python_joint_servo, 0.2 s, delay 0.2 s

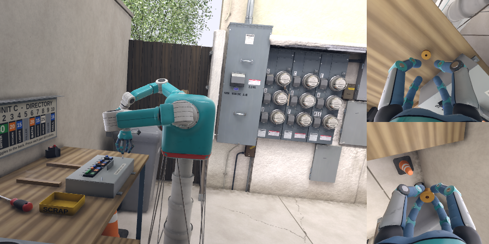R joints 94 83 -102 114 -108 58 -63, 502 -386 182, 44 -11 -89, 44 -84 32, 20, tips 0 -18 123, 16 0 123, 0 16 123, -18 0 122. L joints 81 8 -76 87 -103 87 -94, 356 -74 85, 1 0 -100, -99 13 -1, 38, tips 0 26 123, 26 0 123, 0 -26 123, -26 0 123. Torso joints 500. Base. Camera 51 1288 521, -2 -99 -17, -100 0 9
right.servo_j([1.644, 1.447, -1.781, 1.995, -1.881, 1.005, -1.093])
right.gripper.move(0.020)
right.move_thumb(0.000, -0.018, 0.123)
right.move_index(0.016, 0.000, 0.123)
right.move_middle(0.000, 0.016, 0.123)
right.move_ring(-0.018, 0.000, 0.122)
left.servo_j([1.407, 0.140, -1.327, 1.514, -1.789, 1.524, -1.642])
left.gripper.move(0.038)
left.move_thumb(0.000, 0.026, 0.123)
left.move_index(0.026, 0.000, 0.123)
left.move_middle(0.000, -0.026, 0.123)
left.move_ring(-0.026, 0.000, 0.123)
torso.move(0.500)
base.move(0.000, 0.000, 0.000)

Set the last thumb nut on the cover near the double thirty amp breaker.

right.gripper.move(0.006)
right.move_thumb(-0.001, 0.004, 0.109)
right.move_index(-0.017, 0.002, 0.097)
right.move_middle(-0.003, -0.018, 0.096)
right.move_ring(0.015, 0.002, 0.098)
left.servo_j([1.363, 0.076, -1.345, 1.431, -1.826, 1.510, -1.603])
